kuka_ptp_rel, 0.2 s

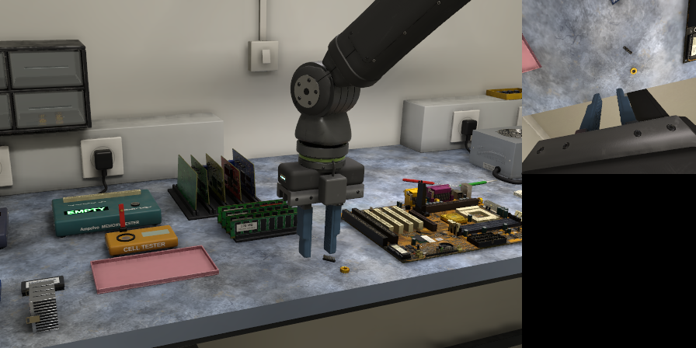R joints -25 16 116 0 48 25, 352 157 60, 0 0 -100, 0 -100 0, 29. Camera -325 509 404, 89 -35 -30, -36 -93 1

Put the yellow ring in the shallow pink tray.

PTP_REL {A1 2.05, A2 -0.29, A3 0.19, A4 0.02, A5 0.10, A6 -2.05}
